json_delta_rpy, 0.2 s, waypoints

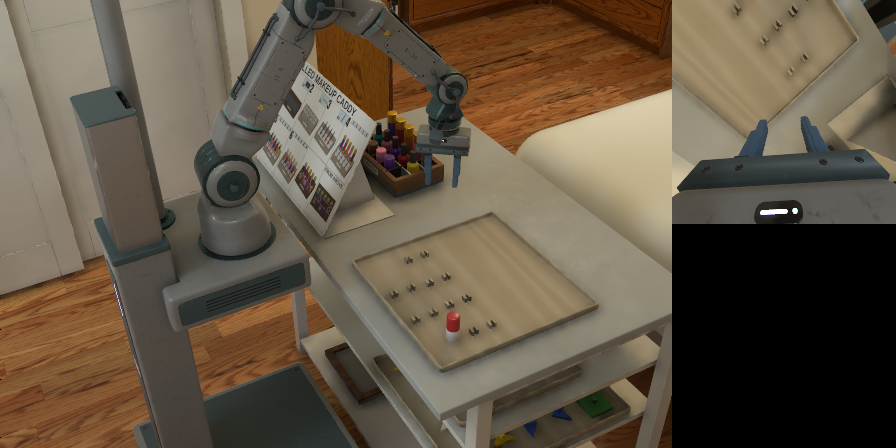R 517 -54 162, -6 -6 -100, -78 63 1, 47. Camera -311 -1345 1161, 33 74 -59, 90 -44 -5

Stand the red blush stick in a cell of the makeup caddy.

{"arm": {"position": {"x": -16.5, "y": -56.3, "z": -2.9}, "rotation": {"roll": 0.6, "pitch": -0.8, "yaw": 0.0}}}
